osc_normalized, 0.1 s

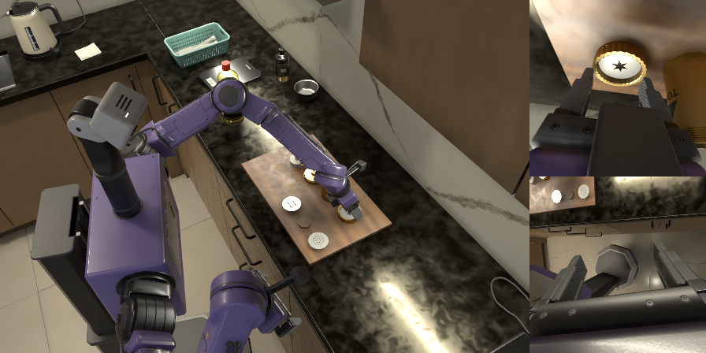R 334 -310 382, 32 39 -87, 43 -87 -23, 94. L 637 117 49, 38 10 -92, -24 97 0, 66. Base. Camera 288 -726 1193, 7 67 -74, 98 -18 -7

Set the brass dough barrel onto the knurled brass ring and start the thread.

[0.000, 0.000, 0.000, 0.000, 0.000, 0.000, -1.00, 0.002, -0.001, 0.103, -0.096, -0.018, 0.218, -0.40, 0.000, 0.000, 0.000]
